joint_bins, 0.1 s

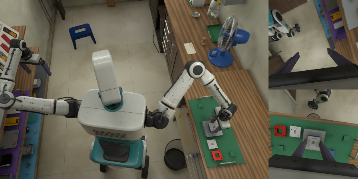R joints 127 25 102 111 -117 -55 -47, 150 -608 885, 0 0 -100, 97 24 0, 56. L joints 30 118 -15 97 117 -103 -1, 286 540 1098, 0 0 -100, 0 100 0, 128. Torso joints 323. Base. Camera -359 -191 2139, 50 9 -86, 14 -99 -3

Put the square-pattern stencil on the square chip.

128 128 128 128 128 128 127 104 128 128 128 128 128 128 128 255 128 128 128 128
